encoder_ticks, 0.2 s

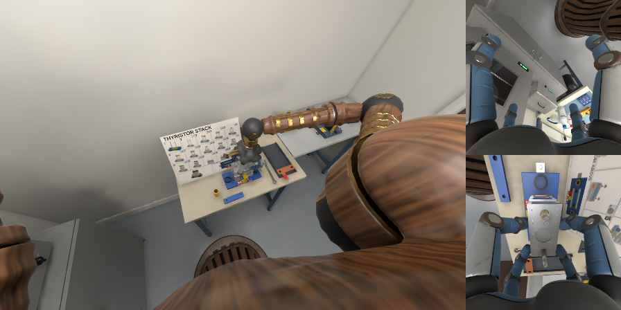R joints 65 82 -113 134 64 -78 118, 483 -253 143, 7 1 -100, 71 -71 5, 72, tips 0 -47 178, 46 4 177, 4 45 177, -45 -4 177. L joints 7 110 59 143 -126 -91 -66, 128 526 514, 0 0 -100, 0 -100 0, 195, tips 0 110 179, 110 0 179, 0 -110 179, -110 0 179. Torso joints 476. Base. Head -22 55. Camera 103 -28 849, 53 -22 -82, -38 -93 0
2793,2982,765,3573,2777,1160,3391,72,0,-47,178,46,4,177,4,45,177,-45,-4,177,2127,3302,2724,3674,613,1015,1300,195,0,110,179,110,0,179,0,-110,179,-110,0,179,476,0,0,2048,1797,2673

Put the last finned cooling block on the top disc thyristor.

2794,2982,765,3574,2777,1161,3390,57,1,-30,171,27,-13,171,-12,24,168,-27,12,171,2127,3302,2724,3674,613,1015,1300,195,0,110,179,110,0,179,0,-110,179,-110,0,179,476,0,0,2048,1798,2673
